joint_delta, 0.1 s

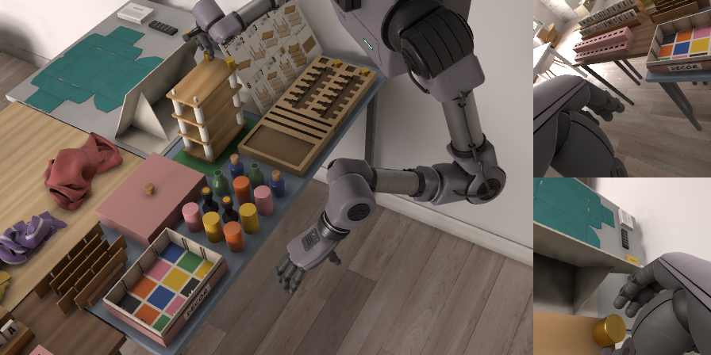R joints -23 50 110 9 -94 97, 302 -581 303, -13 -3 -99, 13 -99 1, 44, tips 15 17 124, 23 76 125, 5 76 125, -11 40 65, -27 38 59. L joints -22 12 136 8 -81 1, 333 301 322, -6 7 -100, -99 13 7, 96, tips 15 12 123, 26 -105 124, 5 -106 125, -16 -106 122, -40 -102 103. Torso joints 724. Base. Camera 564 931 1377, -17 -65 -75, -93 35 -9

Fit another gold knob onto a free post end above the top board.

R443582539566490595500t500500500i500500500m500500500r500500500l500500499 L500498500499500498500t500500500 B500500500
